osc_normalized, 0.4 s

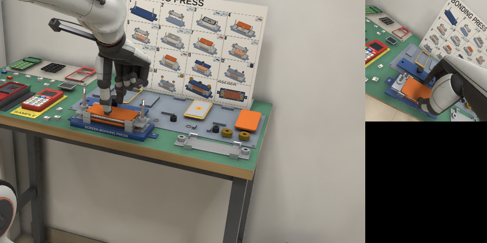R 555 -8 69, 0 3 -100, 100 2 0, 29, tips 21 32 176, 21 102 178, 9 62 104, -14 57 94, -30 56 84. Base. Camera -388 -464 523, 87 25 -43, 32 -94 9

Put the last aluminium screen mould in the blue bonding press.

[0.009, -0.278, 0.253, -0.002, -0.002, 0.014, 0.57, 0.000, 0.000, 0.000, 0.000, 0.000, 0.000, -0.006, 0.001, 0.008, 0.000, 0.000, 0.000, 0.000, 0.000, 0.000, 0.000, 0.000, 0.000]
